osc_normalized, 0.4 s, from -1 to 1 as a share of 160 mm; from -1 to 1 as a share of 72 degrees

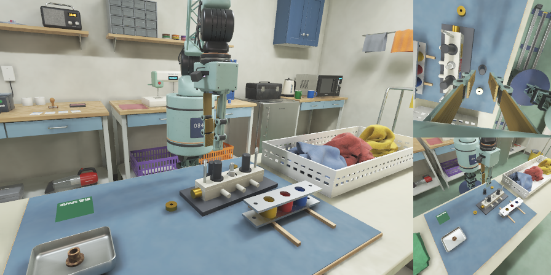R 647 -225 136, 1 1 -100, -100 -9 -1, 40. Base. Camera 1240 -587 354, -83 47 -29, 49 87 3

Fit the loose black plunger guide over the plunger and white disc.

[-0.001, -0.002, -0.153, 0.000, 0.000, 0.000, 0.55, 0.000, 0.000, 0.000]
